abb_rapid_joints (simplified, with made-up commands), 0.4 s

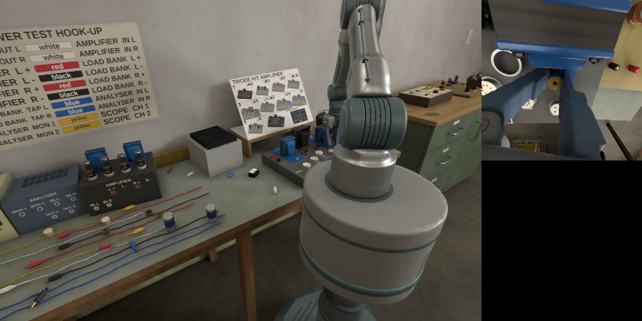R joints 60 47 104 -7 27 153, 298 -487 56, -3 -6 -100, -45 -89 7, 23. Torso joints 253. Base. Camera -122 610 589, 61 -62 -49, -74 -67 -7
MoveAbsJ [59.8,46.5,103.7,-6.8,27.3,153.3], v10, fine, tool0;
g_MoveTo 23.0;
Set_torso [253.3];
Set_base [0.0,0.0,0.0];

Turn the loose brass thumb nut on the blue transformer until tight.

MoveAbsJ [59.4,46.5,103.9,-8.3,27.3,156.9], v20, fine, tool0;
g_MoveTo 38.0;
